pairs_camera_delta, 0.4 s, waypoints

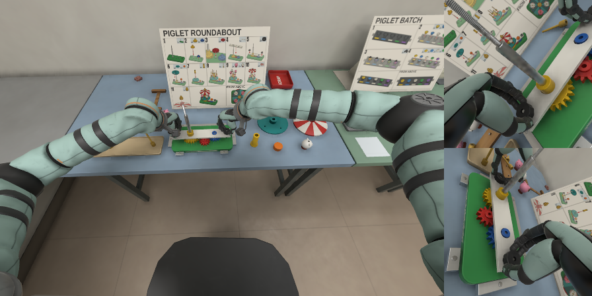R 18 -66 595, 2 55 83, -77 -52 37, 20, tips 13 24 104, 20 56 105, 6 57 105. L -171 -59 592, 1 55 83, -16 82 -55, 20, tips 12 -23 104, 20 -55 105, 5 -56 105. Base. Head 1 46. Camera 518, 0 -54 -84

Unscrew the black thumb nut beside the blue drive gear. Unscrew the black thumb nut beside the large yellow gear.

R: position x=+0 y=-2 z=+0 rotation rx=+0.0 ry=-22.6 rz=-33.1 grip=-15 thumb thumb_x=+0 thumb_y=+10 thumb_z=-3 index index_x=-1 index_y=-6 index_z=-1 middle middle_x=+0 middle_y=-8 middle_z=-3 | L: position x=+0 y=-2 z=+0 rotation rx=+0.3 ry=-22.3 rz=-32.9 grip=-15 thumb thumb_x=+2 thumb_y=-12 thumb_z=-3 index index_x=-1 index_y=+6 index_z=-1 middle middle_x=+0 middle_y=+8 middle_z=-3 | base forward=+0 left=+0 turn_left=+0.0
